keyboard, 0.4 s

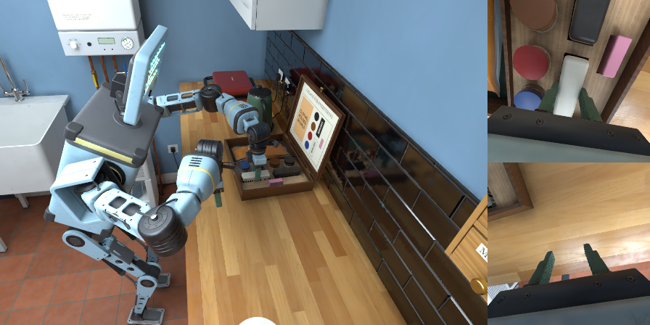R -69 770 779, 9 100 2, 20 0 -98, 57. L 79 835 990, 0 100 -1, 23 -1 -97, 39. Base. Camera 885, 2 62 79, 100 -3 0

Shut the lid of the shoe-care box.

L> f1 z15
